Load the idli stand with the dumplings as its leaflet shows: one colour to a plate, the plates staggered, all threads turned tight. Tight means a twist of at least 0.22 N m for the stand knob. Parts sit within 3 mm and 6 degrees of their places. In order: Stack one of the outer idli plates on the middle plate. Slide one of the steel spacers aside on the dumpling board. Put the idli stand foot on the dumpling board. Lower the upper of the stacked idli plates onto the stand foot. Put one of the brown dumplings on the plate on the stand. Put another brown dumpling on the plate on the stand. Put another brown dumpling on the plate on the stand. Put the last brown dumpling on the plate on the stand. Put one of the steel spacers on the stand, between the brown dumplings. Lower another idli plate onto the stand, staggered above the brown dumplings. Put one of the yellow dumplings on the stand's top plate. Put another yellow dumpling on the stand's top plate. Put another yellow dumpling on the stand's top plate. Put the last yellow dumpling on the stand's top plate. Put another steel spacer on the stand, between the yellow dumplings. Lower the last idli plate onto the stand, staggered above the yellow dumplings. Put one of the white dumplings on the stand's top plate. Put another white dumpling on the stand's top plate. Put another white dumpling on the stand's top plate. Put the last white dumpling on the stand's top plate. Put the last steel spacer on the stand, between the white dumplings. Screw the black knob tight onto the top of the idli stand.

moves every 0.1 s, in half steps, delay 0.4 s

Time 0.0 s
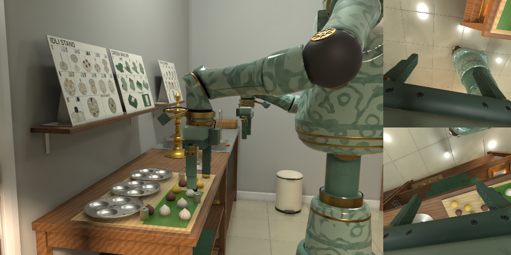C508 R559559600500600500468500405110e627524587 L502556432500600500531501595110e553490383

hold
L501500502500502500500
L502500511502510499500
L501500525504524500500e490498506
L502500538507542500500e480494509
L501500550510556501500e475492512
L503500561512568500500e471492517
L506498566513578502500e465488520
L508498565512586505500e462484522
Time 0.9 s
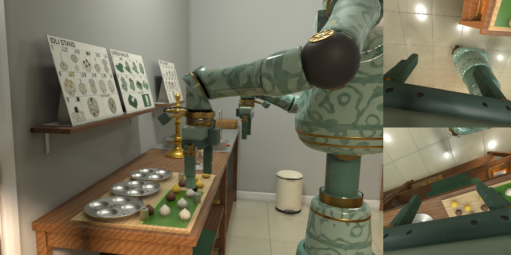C508 R559559599500600500468500405110e626524587 L502557435500600502543499590110e551490384

L507496560513588506500e464480518
L508496553511584507500e464478521
L507496544509580508500e468476516
L507496535508572507500e471476514
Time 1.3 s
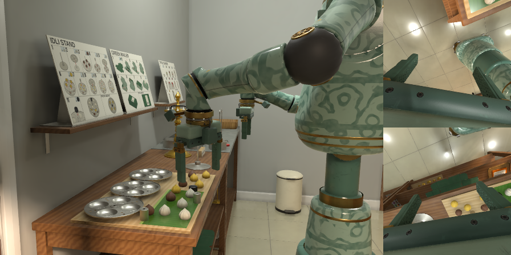C508 R559559599500600500468500405110e626524587 L502557448502600509582493557110e544488388

L503496526507560505500e478478513
L501496518506546506500e484482509
L502496511503530505500e490488506
L503498505502516503500e494494501
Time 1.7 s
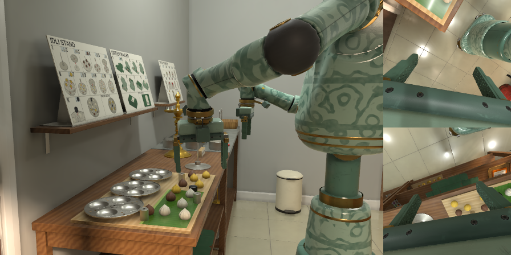C508 R559559600500600500468500405110e626524588 L504556459504599514600496499110e537483392

hold
hold
hold
hold
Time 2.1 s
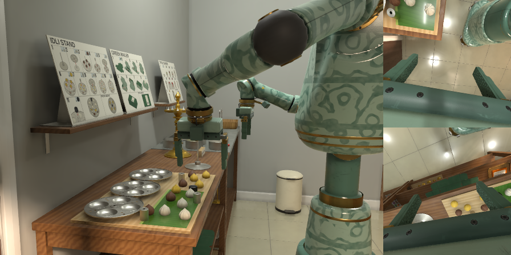C508 R559559599500600500468500405110e626524587 L504556462505599516595500469110e534480393

R500500500502496499500
R497502502504492500500
R493504504509486499500
R487506505513478499500
R482506506520472498500e491502492
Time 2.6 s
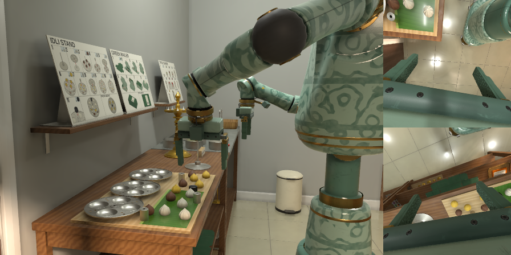C508 R559559599501600500468500405110e626524588 L504556462505599516595500468110e534480393

R479504508524464498500e489502488
R475502508529458497500e488502491
R467500507534450494500e485502495
R460498507538444494500e483502494
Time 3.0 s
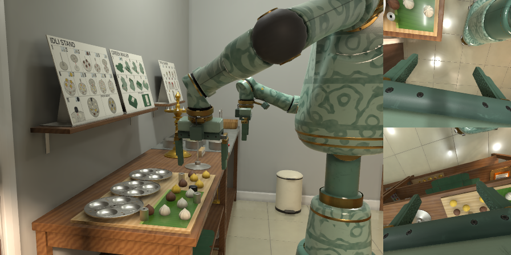C508 R557560601501600508481508402110e625524588 L504556462505599516595500468110e534480393

R454492504543438491500e482502492
R444482500549432488500e479502491
R436472493555424487500e478500490
R428464484562420483500e478500490
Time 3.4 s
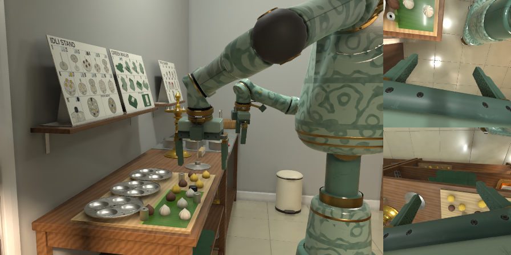C508 R551560602498596529514529405110e621524586 L504556462505599516595500468110e534480393

R422452469570416480500e476500491
R415438452577414478500e473500490
R411428431585412476500e473498490
R412418405597412476500e473498490
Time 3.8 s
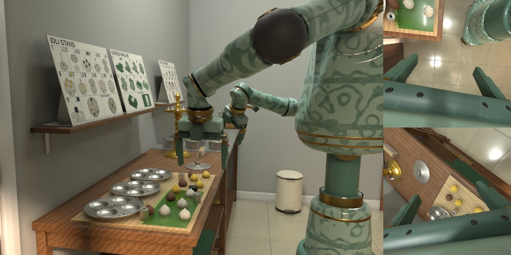C508 R538556602483580558560555441110e616524584 L504556462505599516595500468110e534480393

R419410376608412479500
R424394350624414483500
R434372335642420498500
R454364325651428514500
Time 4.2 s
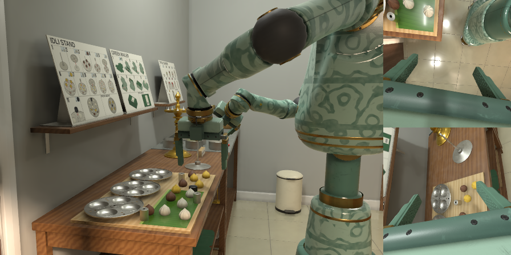C508 R520543590451546574582552522110e610524582 L504556462505599516595500468110e534480393

R479370325656438530500
R501382338654448547500e463460552
R515406355653456557500e461452557
R523448373650466559500e459444561
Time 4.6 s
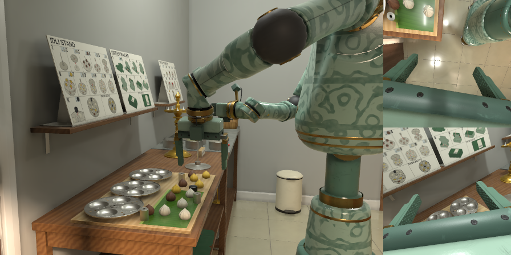C508 R506523563416496555555498584110e605523582 L504556462505599516595500468110e534480393

R530484397632474560500e460444551
R537496421598478557500e466456533
R544494433568476553500e469466518
R549500437554474549500e470474508
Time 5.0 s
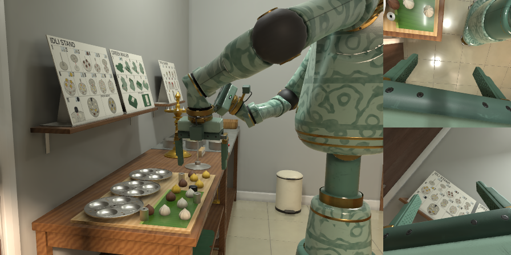C508 R505497525421444474542420543110e595513593 L504556462505599516595500468110e534480393

R547512442552474546500e472474504
R544526452553476543500e474474506
R537538460555476542500e472474504
R535546466551476540500e475478501
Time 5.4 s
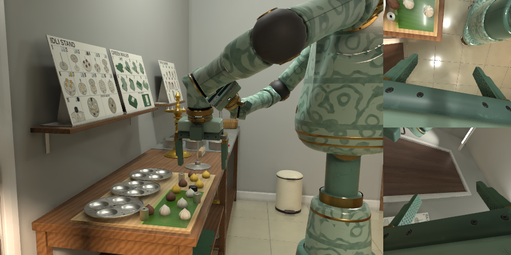C508 R514496508451451428572430499110e589506598 L504556462505599516595500468110e534480393

R544544465543470530500e476482495
R560542463535462521500e477490488
R567546464535458512500e478494483
R564554470537460508500e479496480
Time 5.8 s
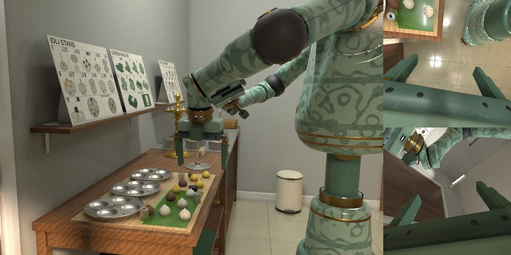C508 R522502498478472407591459491110e584501598 L504556462505599516595500468110e534480393

R557560478541462506500e479496480
R548568491546468503500e479496480
R535572500549474504500e482494481
R523574508551480505500e482494481
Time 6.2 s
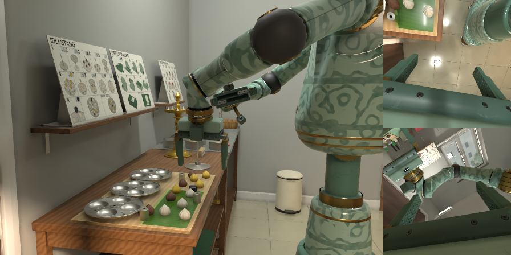C508 R535512490507496400596474508110e580500595 L504556462505599516595500468110e534480393

R513574514552484507500e481496479
R501570522552490507500e482496481
R490564527552496507500e484494481
R483560531551502508500e484494481
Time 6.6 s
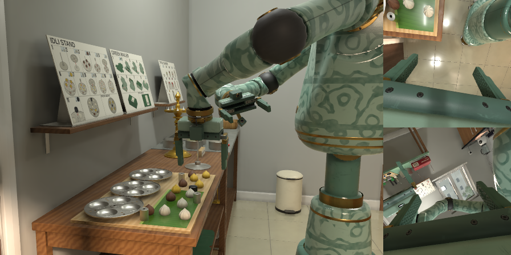C508 R544527489527528408594473520110e577500591 L504556462505599516595500468110e534480393

R475554533549506509500e485496483
R470546536545508511500e486496485
R467536535544510512500e488496484
R466530536540512514500e489494485
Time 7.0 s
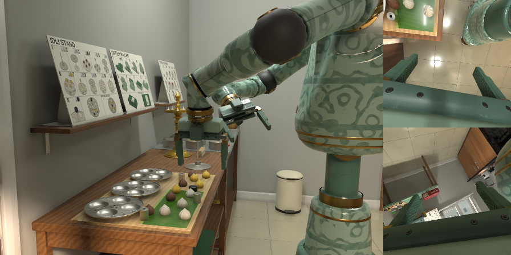C508 R543542493531561427594470514110e574499587 L504556462505599516595500468110e534480393

R465524534536514514500e490496487
R464518533533516513500e490496487
R464514530530516512500e492498486
R467510526526516513500e493496488
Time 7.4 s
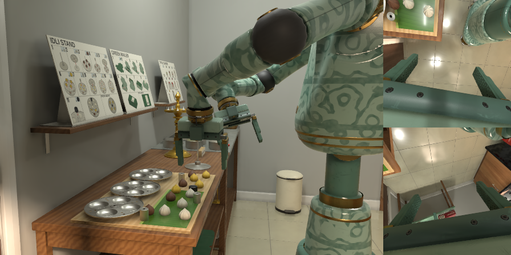C508 R537551501521583449597475499110e571499584 L504556462505599516595500468110e534480393

R470506524520514511500e495498491
R474502522518514511500e496498493
R476500519515512510500e496498493
R480498514512510509500e496498493
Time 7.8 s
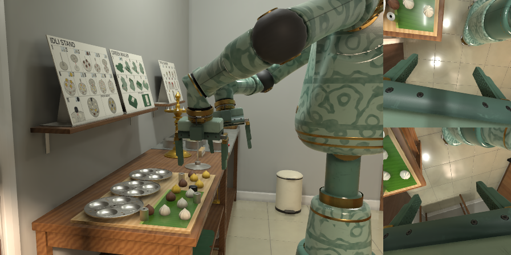C508 R529555507508594468598486483110e570498581 L504556462505599516595500468110e534480393

R485498511511508507500e497498495
R491498508507506505500
R494498506504504502500
hold
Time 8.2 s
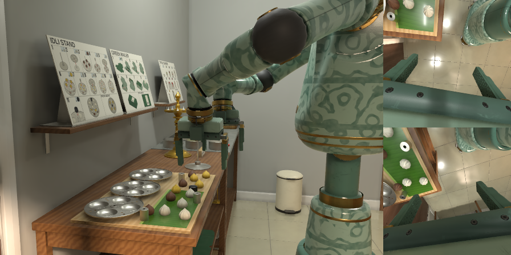C508 R523556512499598479596495473110e569498580 L504556462505599516595500468110e534480393

hold
hold
hold
hold
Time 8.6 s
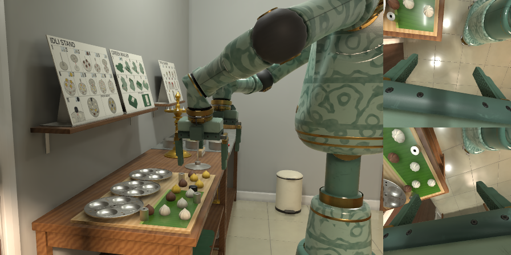C508 R521556513495599484595500469110e568497579 L504556462505599516595500468110e534480393

Re498504501 Le500504500
L500498500
Re495508503 Le498508497
Re493510504 Le498510497
Re494512506 Le498512497
R500496500e491510505 L500496500e498510497
Re491512505 Le497514495
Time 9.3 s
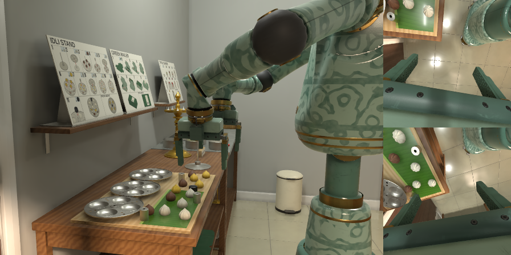C508 R521556513495599484595500469110e568498579 L504556462505599516595500468110e534481393

Re490516506 Le497516495
Re490516506 Le497518495
Re490516506 Le497518495
R502498499e488518507 Le495520496
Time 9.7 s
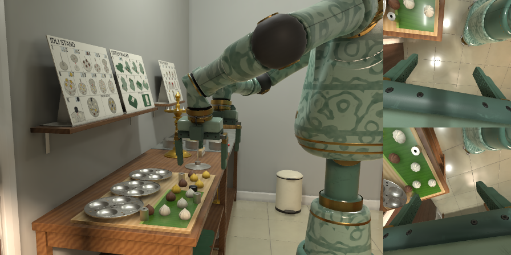C508 R521556513495599484595500468110e566501581 L504556462505599516595500468110e534483392

Re485520506 Le495522496
Re485520506 Le494524494
Re485520506 Le494524494
Re485522506 L500498500e495524496
